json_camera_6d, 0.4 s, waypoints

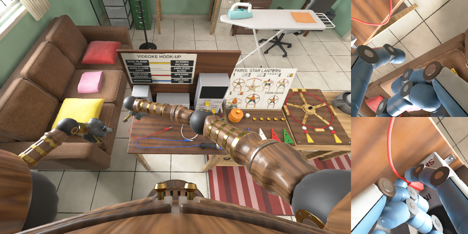R -239 -32 1102, 0 15 99, 0 -99 15, 0, tips 0 22 144, 12 -7 178, 0 -24 102, -11 -8 178. L -425 91 943, 17 16 97, 5 98 -18, 0, tips 0 -22 147, 22 0 179, 0 24 103, -23 0 179. Base. Head 0 60. Camera 1009, 0 -50 -87
{"right": {"position": [-0.239, -0.032, 1.102], "rotation": [-1.000, 0.001, -0.001, -0.001, -0.989, 0.147], "gripper": 0.000, "thumb": [0.000, 0.022, 0.144], "index": [0.012, -0.007, 0.178], "middle": [0.000, -0.024, 0.102], "ring": [-0.011, -0.008, 0.178]}, "left": {"position": [-0.425, 0.091, 0.943], "rotation": [0.983, -0.083, -0.161, 0.054, 0.983, -0.176], "gripper": 0.000, "thumb": [0.000, -0.022, 0.147], "index": [0.022, 0.000, 0.179], "middle": [0.000, 0.024, 0.103], "ring": [-0.023, 0.000, 0.179]}, "base": [0.000, 0.000, 0.000], "head": [0.000, 1.050]}

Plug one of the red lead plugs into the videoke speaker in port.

{"right": {"position": [-0.238, -0.045, 1.105], "rotation": [-1.000, -0.005, 0.001, 0.005, -0.992, 0.130], "gripper": 0.000, "thumb": [0.000, 0.028, 0.136], "index": [-0.001, 0.007, 0.171], "middle": [0.000, -0.025, 0.110], "ring": [0.002, 0.007, 0.171]}, "left": {"position": [-0.425, 0.091, 0.944], "rotation": [0.983, -0.084, -0.161, 0.055, 0.983, -0.176], "gripper": 0.000, "thumb": [0.000, -0.028, 0.138], "index": [0.022, 0.000, 0.178], "middle": [0.000, 0.026, 0.111], "ring": [-0.023, 0.000, 0.179]}, "base": [0.000, 0.000, 0.000], "head": [0.003, 1.050]}
